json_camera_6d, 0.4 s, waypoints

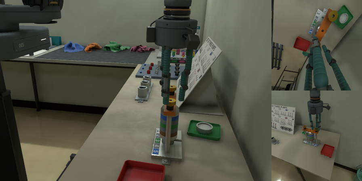R 95 14 623, -2 93 36, 52 -30 80, 44. Base. Camera 429, 1 -93 -36
{"arm": {"position": [0.095, 0.014, 0.623], "rotation": [-0.852, -0.202, 0.482, 0.523, -0.302, 0.797], "gripper": 0.044}, "base": [0.000, 0.000, 0.000]}

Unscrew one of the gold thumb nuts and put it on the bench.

{"arm": {"position": [0.095, 0.025, 0.628], "rotation": [-0.842, -0.207, 0.498, 0.539, -0.298, 0.788], "gripper": 0.020}, "base": [0.000, 0.000, 0.000]}
